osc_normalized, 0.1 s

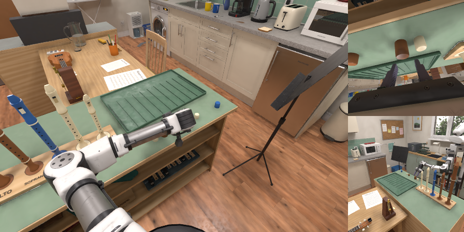R 795 80 72, 55 42 -72, -61 79 -1, 45. Base. Camera 252 4 645, 72 3 -69, 5 -100 0

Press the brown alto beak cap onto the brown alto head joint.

[0.002, -0.005, 0.001, 0.000, -0.006, 0.004, 0.17, 0.000, 0.000, 0.000]
